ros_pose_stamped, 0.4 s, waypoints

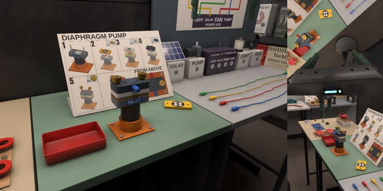R 303 312 339, 0 0 -100, 21 -98 0, 110. Camera -204 329 340, 87 29 -40, 32 -95 1
pose: {position: {x: 0.3025, y: 0.3118, z: 0.3389}, orientation: {x: 0.994, y: 0.106, z: 0.000, w: 0.001}}
gripper: {position: 0.1100}

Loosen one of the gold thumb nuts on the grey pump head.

pose: {position: {x: 0.3055, y: 0.3995, z: 0.3341}, orientation: {x: 0.952, y: 0.306, z: 0.000, w: 0.002}}
